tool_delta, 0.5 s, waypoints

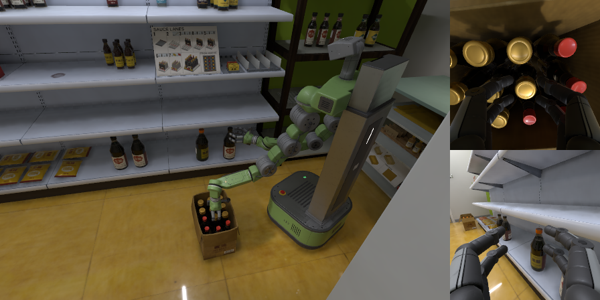R 84 935 1433, -89 0 46, 46 0 89, 64, tips 18 -40 147, 18 40 147, -18 40 146, -18 -40 146. L -27 1231 958, 0 100 0, 15 0 -99, 38, tips 19 27 146, 18 -27 147, -18 -27 147, -18 27 147. Base. Camera 1489, 2 60 80, 100 -3 0

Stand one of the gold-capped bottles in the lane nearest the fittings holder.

R500500500t500500500i500500500m500500500r500500500 L500499511500500500498t500499500i500502500m500501500r500499500 B500500500
